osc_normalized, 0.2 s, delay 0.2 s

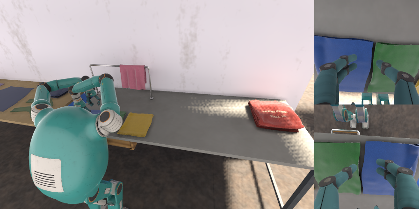R 338 185 908, 1 -5 -100, -11 99 -6, 45, tips 0 -31 146, 12 30 147, -12 30 147. L 511 198 907, 1 -6 -100, 11 -99 6, 44, tips 0 31 146, 12 -30 146, -12 -30 147. Base. Camera -531 -678 1683, 80 23 -55, 24 -97 -6

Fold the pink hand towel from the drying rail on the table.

[0.048, -0.114, 0.098, -0.031, -0.009, 0.098, 0.29, 0.000, 0.000, 0.000, 0.000, 0.000, 0.000, 0.000, 0.000, 0.000, 0.032, -0.044, 0.099, -0.037, -0.009, 0.099, 0.29, 0.000, 0.000, 0.000, 0.000, 0.000, 0.000, 0.000, 0.000, 0.000, 0.000, 0.000, 0.000]
